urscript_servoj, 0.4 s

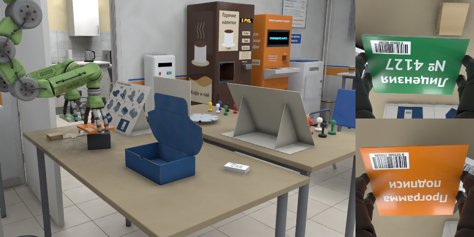R joints 12 -38 52 91 131 133 44, 354 -259 122, 0 0 -100, 26 97 0, 126, tips 18 -77 145, 18 77 144, -18 78 144, -18 -77 145. L joints -34 -11 42 76 128 137 57, 405 -18 129, 0 0 -100, 26 97 0, 126, tips 18 80 143, 18 -80 143, -18 -80 143, -18 80 143. Torso joints 809. Base. Camera -661 -1531 510, 77 60 -22, 61 -79 0
servoj([0.2157, -0.6616, 0.9157, 1.5811, 2.2880, 2.3129, 0.7660]) # right
rq_move(0) # right
set_thumb([0.018, -0.077, 0.145]) # right
set_index([0.018, 0.077, 0.144]) # right
set_middle([-0.018, 0.078, 0.144]) # right
set_ring([-0.018, -0.077, 0.145]) # right
servoj([-0.5872, -0.1877, 0.7263, 1.3345, 2.2413, 2.3838, 0.9998]) # left
rq_move(0) # left
set_thumb([0.018, 0.080, 0.143]) # left
set_index([0.018, -0.080, 0.143]) # left
set_middle([-0.018, -0.080, 0.143]) # left
set_ring([-0.018, 0.080, 0.143]) # left
set_torso([0.809])
set_base([0.000, 0.000, 0.0000])

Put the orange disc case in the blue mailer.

servoj([0.2211, -0.6627, 0.9161, 1.5818, 2.2900, 2.3123, 0.7617]) # right
rq_move(6) # right
set_thumb([0.018, -0.066, 0.148]) # right
set_index([0.018, 0.062, 0.149]) # right
set_middle([-0.018, 0.061, 0.149]) # right
set_ring([-0.018, -0.058, 0.150]) # right
servoj([-0.5911, -0.1872, 0.7276, 1.3336, 2.2381, 2.3862, 1.0016]) # left
set_thumb([0.018, 0.067, 0.148]) # left
set_index([0.018, -0.059, 0.150]) # left
set_middle([-0.018, -0.067, 0.148]) # left
set_ring([-0.018, 0.062, 0.149]) # left
set_base([-0.001, -0.008, 0.0001])
